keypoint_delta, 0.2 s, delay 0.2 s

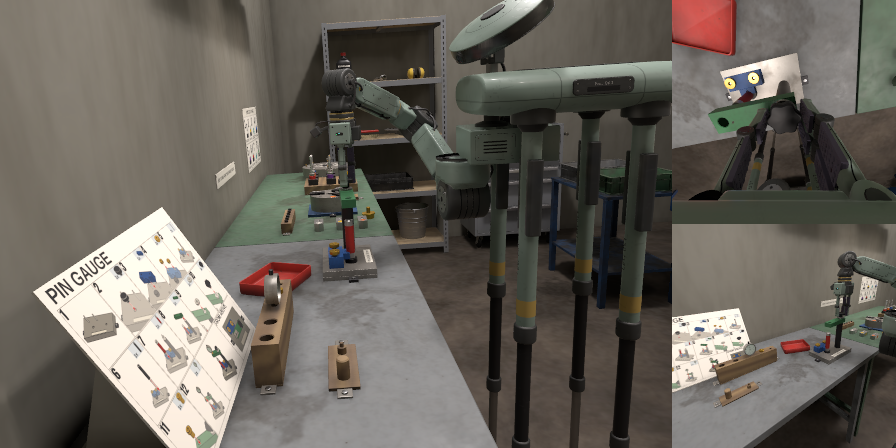R 11 218 1349, 0 100 0, 20 0 98, 39. Base. Camera 446, -2 25 97, 100 7 0

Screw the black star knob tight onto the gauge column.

R500500500464500538534500461 B500500500
